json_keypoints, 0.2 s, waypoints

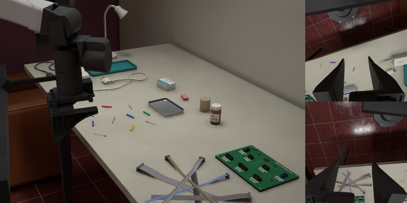R 279 -443 216, 2 0 -100, 1 100 0, 75. L 289 165 236, 3 -1 -100, 5 100 -1, 55. Camera 225 -1355 680, 28 87 -40, 95 -30 1
{"right": {"points": [277.3, -443.1, 336.4, 279.2, -490.6, 216.5, 279.8, -395.6, 216.4]}, "left": {"points": [286.0, 166.1, 355.5, 291.2, 202.5, 235.3, 287.5, 127.4, 235.9]}}

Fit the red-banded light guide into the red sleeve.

{"right": {"points": [302.6, -421.3, 329.9, 302.7, -457.4, 210.8, 306.5, -391.5, 209.1]}, "left": {"points": [305.8, 158.5, 350.8, 313.6, 189.2, 230.5, 307.1, 124.3, 231.3]}}
